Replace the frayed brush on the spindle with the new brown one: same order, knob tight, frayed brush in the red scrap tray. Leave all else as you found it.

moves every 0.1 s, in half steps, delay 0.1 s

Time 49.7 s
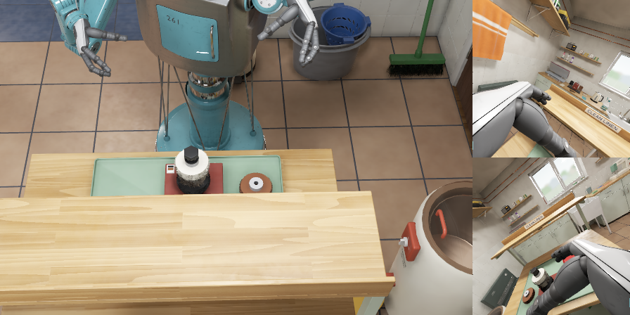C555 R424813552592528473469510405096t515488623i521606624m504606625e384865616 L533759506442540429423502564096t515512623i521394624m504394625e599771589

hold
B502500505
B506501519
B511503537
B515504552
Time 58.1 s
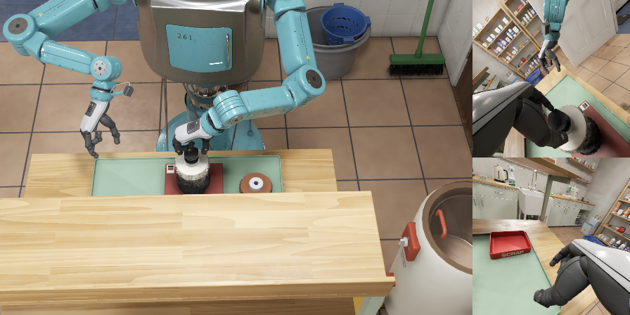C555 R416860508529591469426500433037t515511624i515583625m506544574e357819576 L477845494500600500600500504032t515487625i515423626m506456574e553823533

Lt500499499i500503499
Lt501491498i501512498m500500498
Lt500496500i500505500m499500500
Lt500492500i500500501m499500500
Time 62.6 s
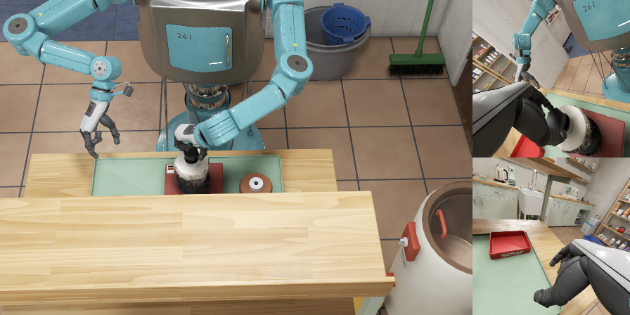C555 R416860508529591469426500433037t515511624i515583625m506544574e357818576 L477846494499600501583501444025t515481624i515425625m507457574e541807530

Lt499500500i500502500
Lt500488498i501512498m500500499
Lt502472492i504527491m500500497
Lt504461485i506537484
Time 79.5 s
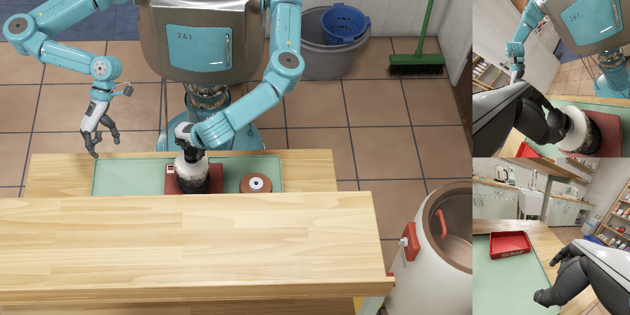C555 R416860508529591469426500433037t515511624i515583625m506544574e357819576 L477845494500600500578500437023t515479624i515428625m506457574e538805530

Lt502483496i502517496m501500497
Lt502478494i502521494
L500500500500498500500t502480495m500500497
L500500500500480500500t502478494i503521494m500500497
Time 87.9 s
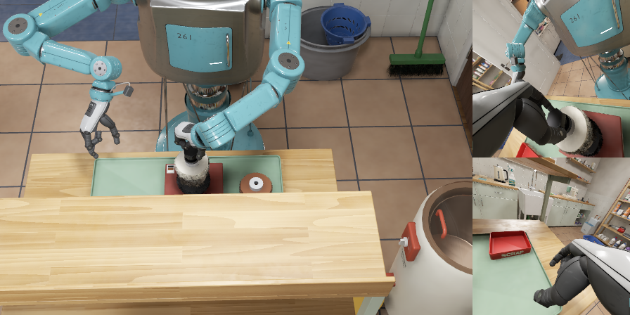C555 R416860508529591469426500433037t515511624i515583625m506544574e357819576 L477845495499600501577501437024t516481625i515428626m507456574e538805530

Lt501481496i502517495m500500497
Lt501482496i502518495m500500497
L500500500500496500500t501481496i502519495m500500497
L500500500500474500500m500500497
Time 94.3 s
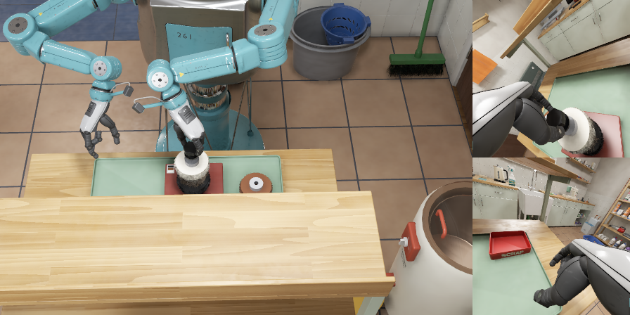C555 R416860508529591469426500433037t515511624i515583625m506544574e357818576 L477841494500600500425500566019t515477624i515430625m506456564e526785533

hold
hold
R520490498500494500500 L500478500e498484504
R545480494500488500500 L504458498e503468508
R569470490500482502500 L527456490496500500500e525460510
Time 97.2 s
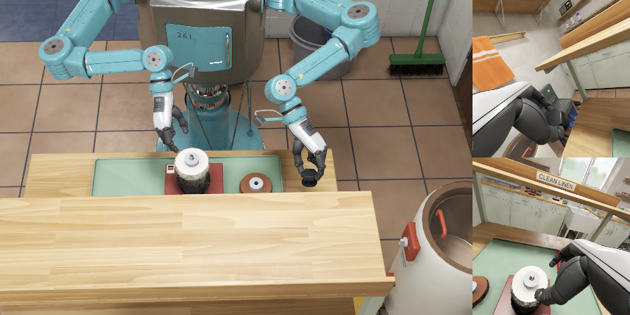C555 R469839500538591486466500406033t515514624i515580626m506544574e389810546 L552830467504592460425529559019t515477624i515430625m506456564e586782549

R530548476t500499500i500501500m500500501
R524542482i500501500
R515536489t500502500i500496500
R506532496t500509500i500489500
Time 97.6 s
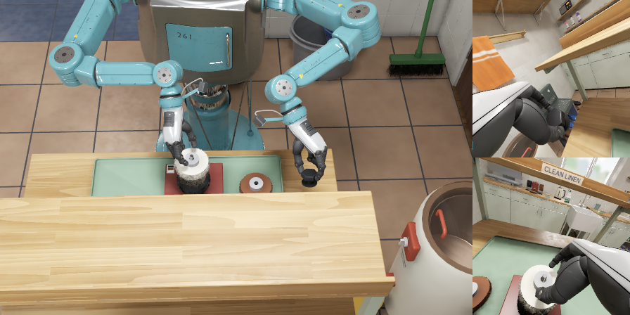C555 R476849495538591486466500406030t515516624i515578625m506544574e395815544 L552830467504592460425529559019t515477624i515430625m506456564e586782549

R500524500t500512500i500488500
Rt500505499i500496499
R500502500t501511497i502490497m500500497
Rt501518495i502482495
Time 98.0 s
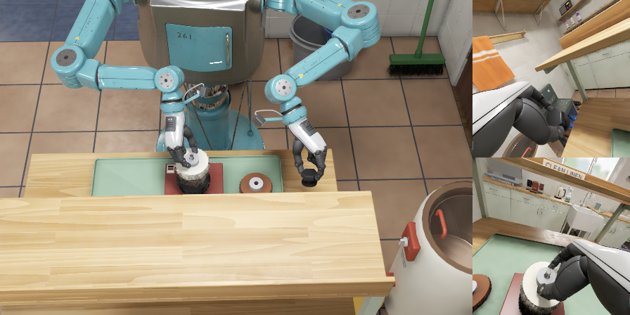C555 R476853495538591486466500406020t515522625i515571626m506544574e396817544 L552830467504592460425529559019t515477624i515430625m506456564e586782549

Rt501520495i502481495m500500497
R500496500t501521495i502479494m500500497
R500478500m500500497
R500454500m500500497
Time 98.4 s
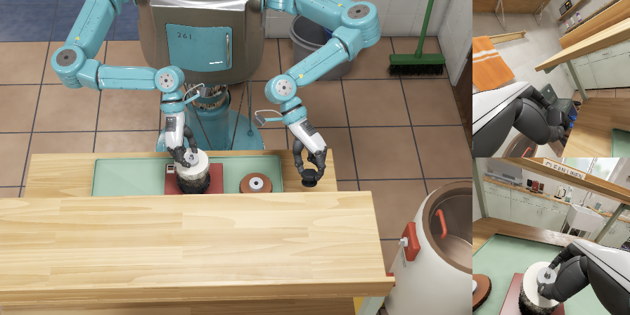C555 R476853495538591486466500406018t515524624i515570625m506544570e396817544 L552830467504592460425529559019t515477624i515430625m506456564e586782549

R500434500m500500497
R500426500
R496424500m500500497
R486430497
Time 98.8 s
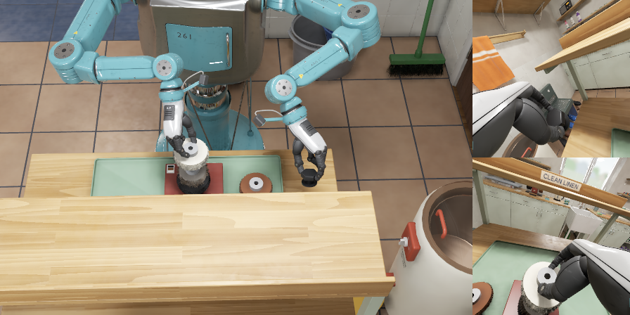C555 R476841495538591486466500406018t515524624i514570625m506544567e396811543 L552830467504592460425529559019t515477624i515430625m506456564e586782549

R456458492500508500500m500500497
R427492486500518500500 Lt503478494i503520495m500499499
R415532483500520500500e448526522
R417560483500518500500m500501499
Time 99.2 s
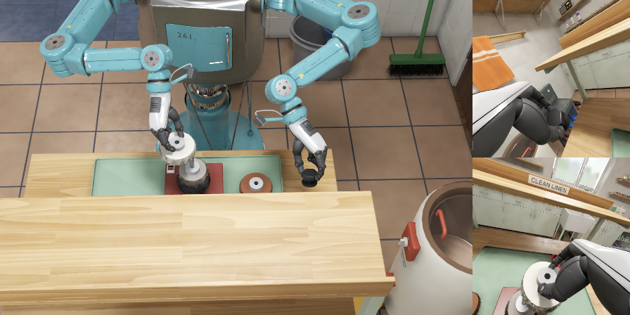C555 R465833492537591483458500409018t515524624i514570625m507544563e391806544 L552830467504592460425529559019t515477624i515429625m506455563e586782549

R427580484500516500500
R433586487500516502500
R439592489500516502500 L500500502
R443592489500514500500
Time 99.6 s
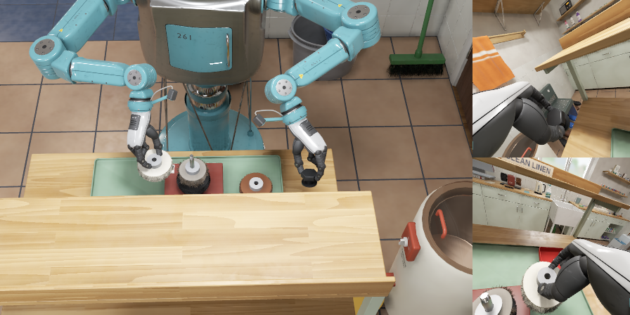C555 R450850489534591479448500415019t515524624i514570625m506545563e381815550 L552829467504592460425529559020t515476624i515429625m506455563e586783549

R445592490500514500500
R447590490500512500500
R456576492500510500500
R468560493500508500500
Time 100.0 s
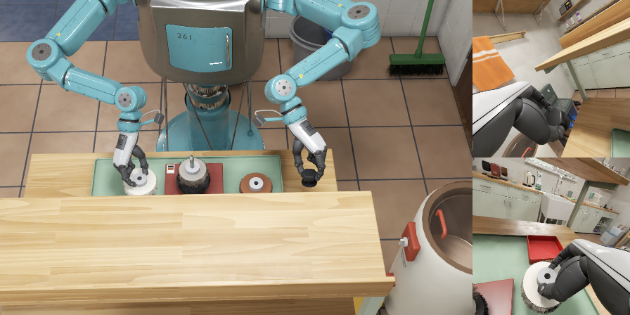C555 R439869487533591476440500420019t515524624i514570625m506545563e376823556 L552830467504592460425529559020t515476624i515429625m506455563e587783549

R480546496
R490540499
R496534500
R500532500t501516496i503484496
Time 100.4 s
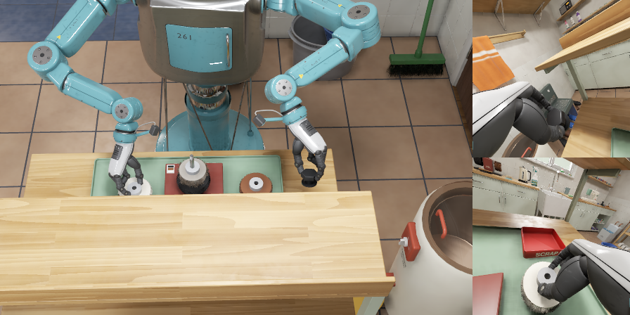C555 R435878486532591475438500422019t515524624i514570625m506545563e374828559 L552830467504592460425529559020t515476624i515429625m506455563e586783549

R500522500t500505499i501495499
R502510500t500499500i500501500
R500502500t500499500
Rt500498500i500501500
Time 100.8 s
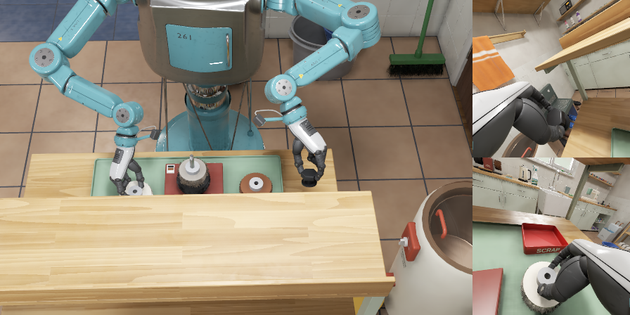C555 R435882486532591475438500421021t515522624i515571625m506545563e375830559 L552830467504592460425529559020t515476624i515429625m506455563e586783549

Rt500498500i500502500
Rt500494500i500506500m500500502
Rt500490500i500510500m500499506
hold
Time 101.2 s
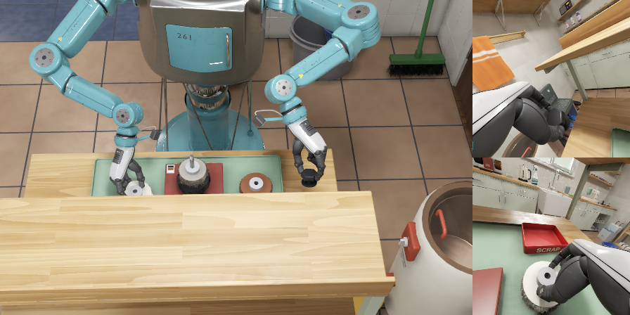C555 R435882486532591475438500421025t515520624i515574625m506545563e375830559 L552830467504592460425529559020t515476624i515429625m506455563e586783549

Rm500500506
Rt500498500m500500506
R500492502
R496474504m500500503
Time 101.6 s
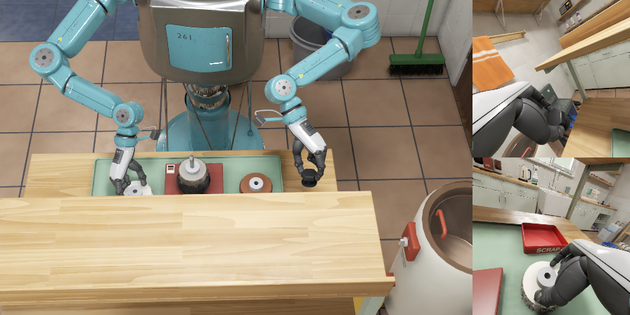C555 R435882486532591475438500421037t515511624i515582625m506544571e375830559 L552830467504592460425529559020t515476624i515429625m506455563e586783549

R498456506
R507446509500498500500m500500501
R527444512500494500500
R553448514498486498500
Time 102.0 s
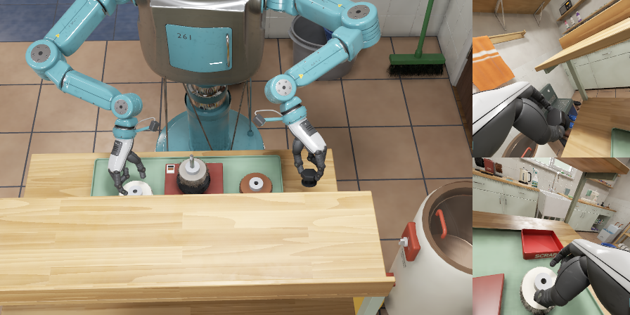C555 R436873488532591475439500421037t515511624i515582625m506544574e374827559 L552830467504592460425529559020t515476624i515429625m506455563e586783549

R577452516498480496500
R589454517498478496500
R593454518498478498500
R593456520498478498500
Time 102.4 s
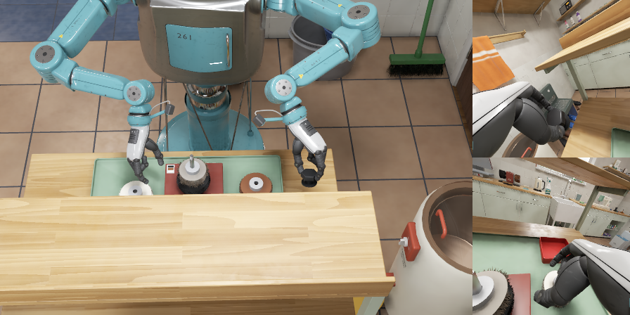C555 R452863491537590479450500413037t515511624i515582625m506544574e378823554 L552830467504592460425529559020t515476624i515429625m506455563e586783549

R591460517498478496500t500502500i501498500
R589470515498480496500t500506500i501494500m500500499
R577488510500484498500t500504500i500497500m499500500
R550516504t500506500i500494500
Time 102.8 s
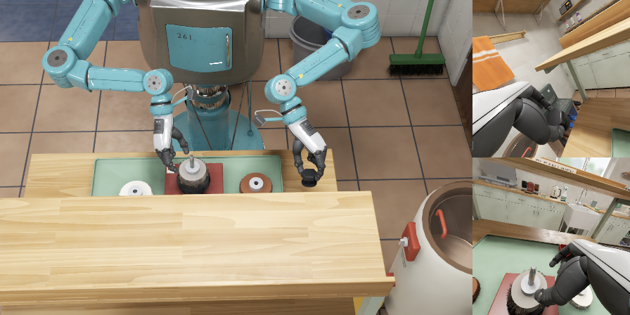C555 R471855495542589483464500407032t515514624i515579625m506544574e388821548 L552830467504592460425529559020t515476624i515429625m506455563e586783549

R524536498t500499500i500499500m500500501
R508542497t500505500i500494500
R502532498t500509500i500490500
Rt500511500
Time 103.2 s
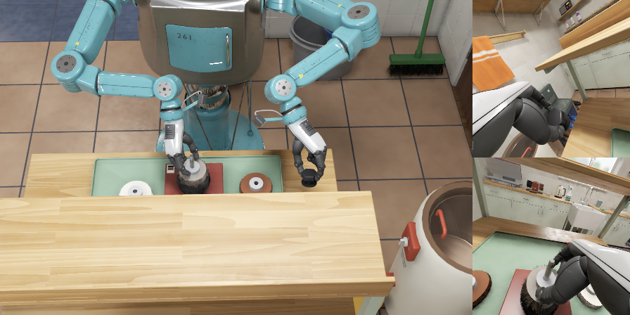C555 R476862495542589485466500406026t515518624i515574625m506544574e394824546 L552830467504592460425529559020t515476624i515429625m506455563e586783549

R500504500t500505499i500496499m500500499 Lt501479494
Rt501511497i502489497m500500497
Rt502519495i503481495
R500498500i503481495m500500497
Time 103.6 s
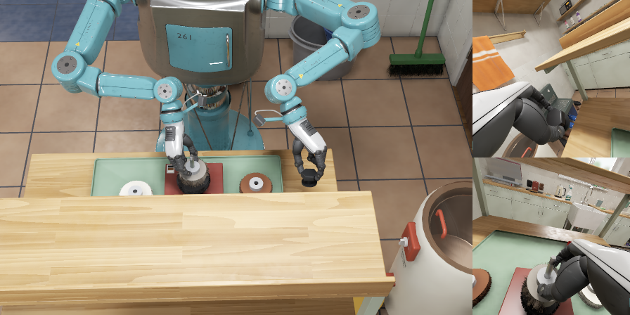C555 R476863495542589485466500406019t515523624i516570625m506544573e394825546 L552830467504592460425529559020t515476624i515429625m506455563e586783549

R500482500t501521495i502479494m500500497
R500460500t502521494m500500497
R500440500m500500497
R500430500m500500497
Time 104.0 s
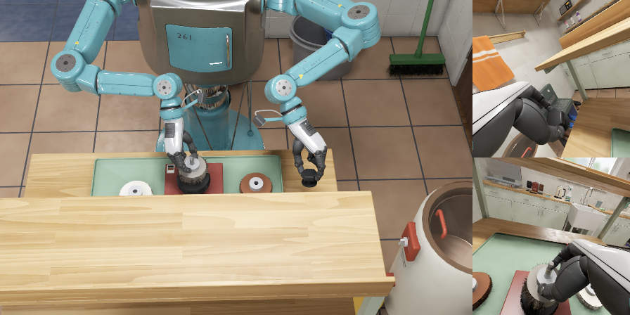C555 R476859495542589484466500406018t515523624i515569625m506544569e394823546 L552830467504592460425529559019t515476624i515429625m506455563e586783549

R500424500
R500424500m500500497
R500424500
R498426498m500500497
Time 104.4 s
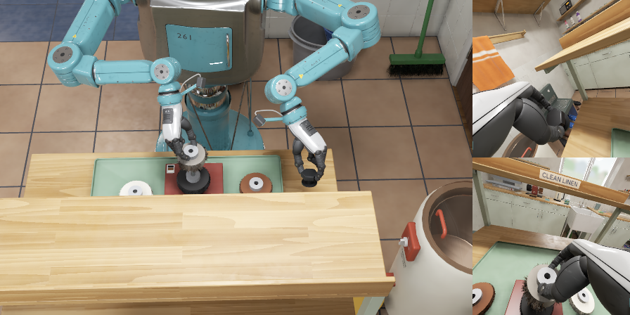C555 R476842495542589484466500406018t515524624i515569625m506544566e394815544 L552830467504592460425529559019t515476624i515429625m506455563e586783549

R483440485500502500500
R467460467500508500500
R446494449500512500500m500501499
R435524439500512500500
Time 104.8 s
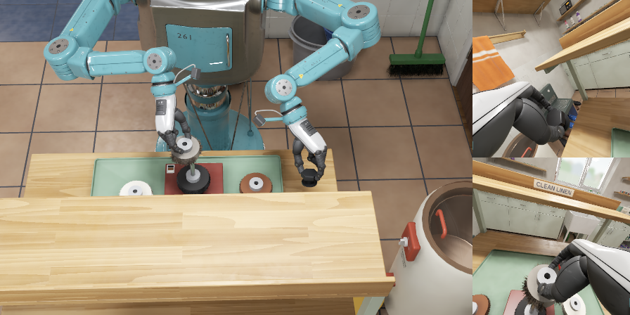C555 R471832490542589483462500407018t515524624i515569625m506544563e394808543 L552830467504592460425529559019t515476624i515429625m506455563e586783549

R429544434500514500500
R431550434498516500500
R433554434498518500500
R435556437498518500500
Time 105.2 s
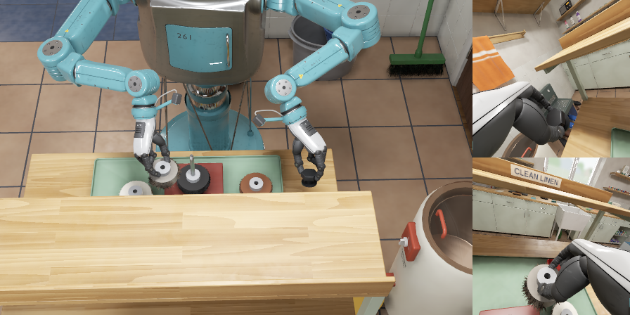C555 R457841476540589479453500412019t515524624i515569625m506545563e388811546 L552830467504592460425529559019t515476624i515429625m506455563e586783549

R435558439500516500500
R435558439500516500500
R435556439498516500500
R437558439498516500500
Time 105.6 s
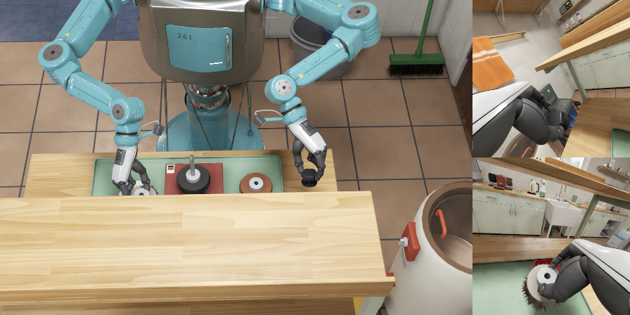C555 R443853463537589474443500418019t515524624i515569625m506545563e387816547 L552830467504592460425529559019t515476624i515429625m506455563e586783549

R439556439500516500500
R441556441500514500500
R450546452498512500500
R463534465498510502500
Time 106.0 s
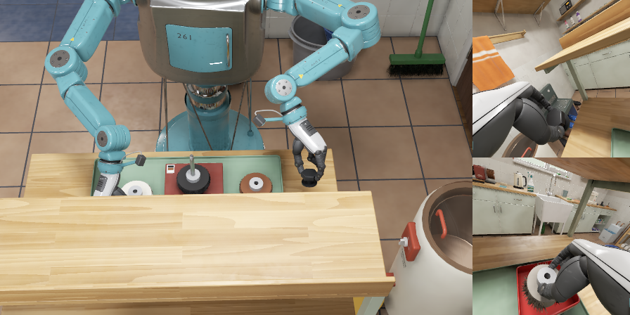C555 R430865450535589471434501424019t515524624i515569625m506545563e391820546 L552830467504592460425529559019t515476624i515429625m506455563e586783549

R480518480
R493506491
Rt501520495
hold
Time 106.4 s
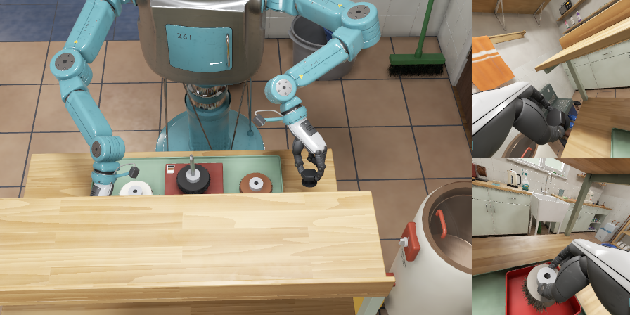C555 R426868446533589469432500427019t515524624i515569625m506545563e394822545 L552830467504592460425529559019t515476624i515429625m506455563e586783549

hold
R502516500
R502536500
R502546498
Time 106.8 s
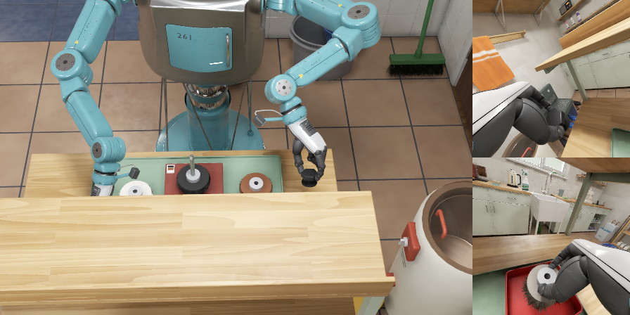C555 R426869446533589469432499427019t515523624i515569625m506545563e394822545 L552830467504592460425529559019t515476624i515429625m506455563e586783549

R502544498
R500540500
R500534500t501516496i503484496
R500520500t500505499i501495499
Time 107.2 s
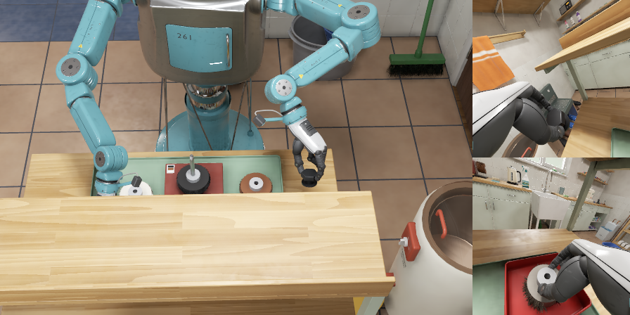C555 R426879446533589469432500427019t515523624i515569625m506545563e397826546 L552830467504592460425529559019t515476624i515429625m506455563e586783549

R500508500t500499500i500501500
Rt500499500i499501500
Rt500498500i499502500
Rt500498500i500502500
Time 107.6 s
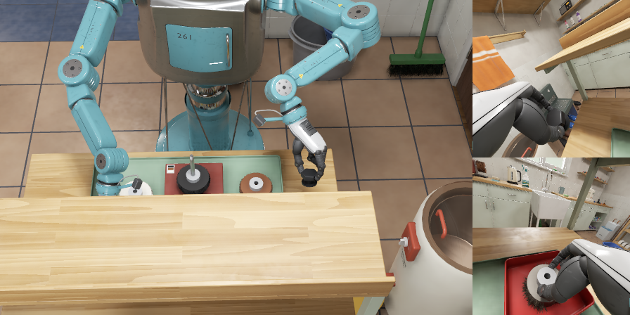C555 R426881446533589469432499427022t515521624i515571625m506545563e398827546 L552830467504592460425529559019t515476624i515429625m506455563e586783549

Rt500494500i500506500m500500502
Rt500490500i500510500m500499506
Rt500492500i500508500
Rm500500506
R498492502m500500506
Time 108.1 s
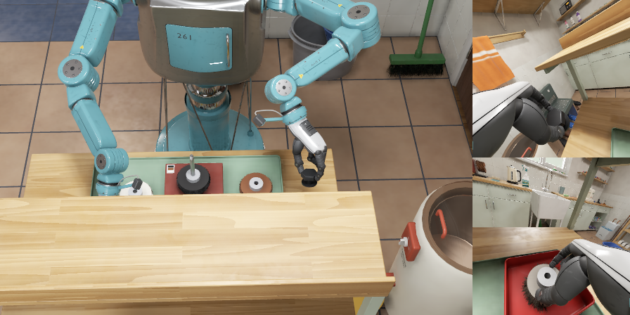C555 R426881446533589469432500427032t515514624i514579625m506544566e398828546 L552830467504592460425529559019t515476624i515429625m506455563e586783549

R494472504
R495452510m500500503
R507442517500498500500
R524442524502494500500m500500501
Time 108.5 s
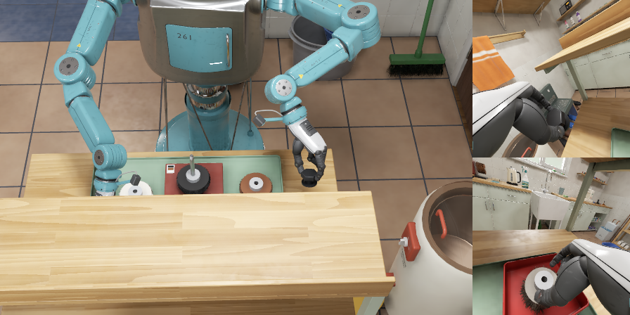C555 R426876447533589469432499427036t514511624i515581625m506544573e395825546 L552830467504592460425529559019t515476624i515429625m506455563e586783549

R552442532502488500500
R573446542500482500500
R581446547500482500500
R581446547502482500500
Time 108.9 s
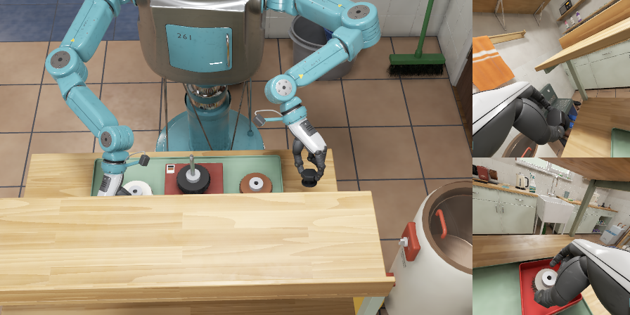C555 R435864454535589471438499422036t515511624i515581625m506544574e391821547 L552830467504592460425529559019t515476624i515429625m506455563e586783549

R585446545502482500500
R585448547502480500500
R585448547500480500500
R587454547500480502500
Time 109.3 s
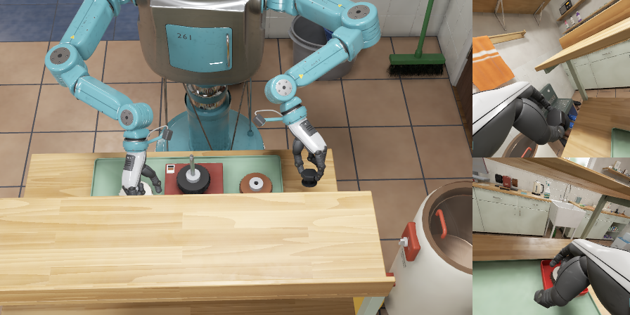C555 R451854462538589476447500415036t515511624i515581625m506544574e392816545 L552830467504592460425529559019t515476624i515429625m506455563e586783549

R590462549502480502500e535490487
R592476552502480500500
R594492552502478500500
R592508552500480500500
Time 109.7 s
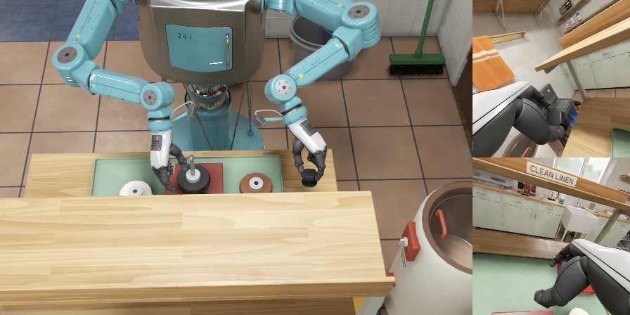C555 R472845474540590483462499408036t515511624i515581625m506544574e399814542 L552830467504592460425529559019t515476624i515429625m506455563e586783549

R590526549500480500500
R587542547502482500500
R583554545502482500500
R579560544500482502500
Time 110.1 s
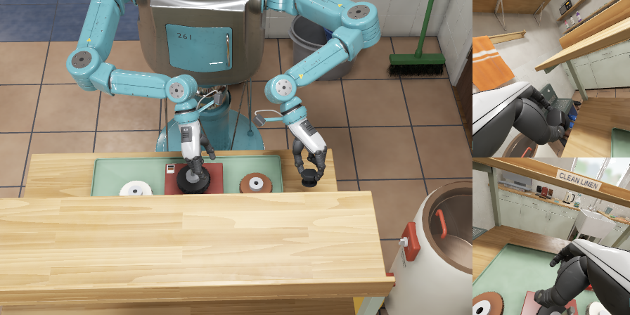C555 R488848484542590488474500403036t515511624i515581625m506544574e408816540 L552830467504592460425529559019t515476624i515429625m506455563e586783549

R577562542500482502500
R569556538500484500500
R554546530500488500500
R536530521500492500500
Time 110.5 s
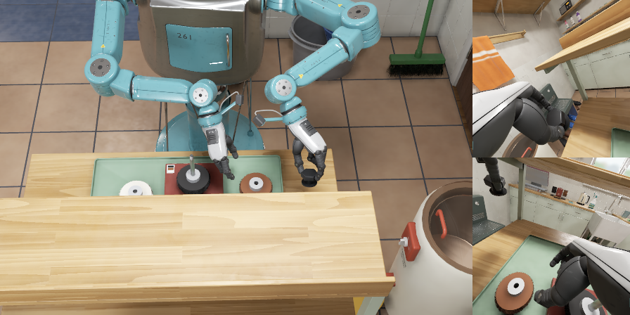C555 R507862494542591495488500401036t515511624i515581625m506544574e419822541 L552830467504592460425529559019t515476624i515429625m506455563e586783549

R517514511
hold
R500500500
hold
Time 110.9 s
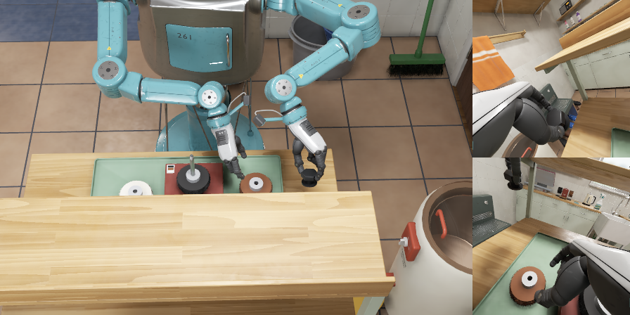C555 R512866497542591496491500400036t515511624i515581625m506544574e422824541 L552830467504592460425529559019t515476624i515429625m506455563e586783549

Rt501501500
R508512497 Lt503479494
R519526491t500502500i500498500
R531540486t500504500i501496500
R539548485t500501500i501499500
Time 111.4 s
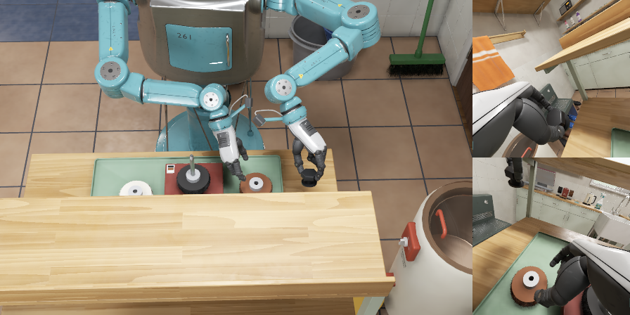C555 R513869496542591496491500400036t515512624i515581625m506544574e424825541 L552830467504592460425529559019t515476624i515429625m506455563e586783549

R535548487t500503500i500497500
R525540492t501509499i501491499m500500498
R512532495t500503500i500497500m499500500
R506530498t500507500i500494500m500500501
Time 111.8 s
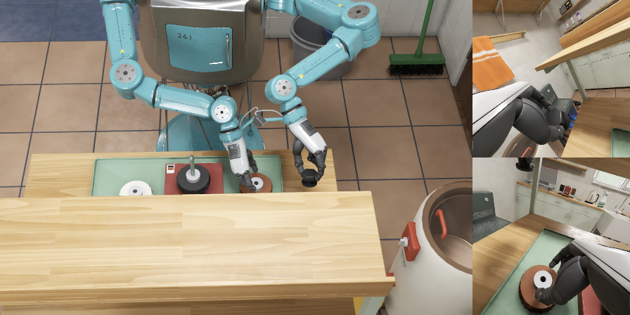C555 R520878493542591496491500400029t515516624i515576625m506544574e433829544 L553830467504592460425529559019t515476624i515429625m506455563e586783549

R500522498t499509501i499493501m500500501
R500508500t500506500i500494500m500500499
Rt501512497i502487497m500500497
Rt501520494i503480494m500500497
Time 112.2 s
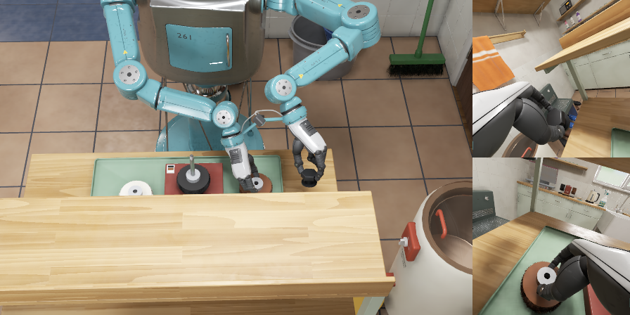C555 R521882493542591496491500400021t515522625i515572626m506544574e434831544 L552830467504592460425529559019t515476624i515429625m506455563e586783549

Rm500500497
R500492500t501522494i502479494m500500497
R500472500m500500497
R496450500m500500497
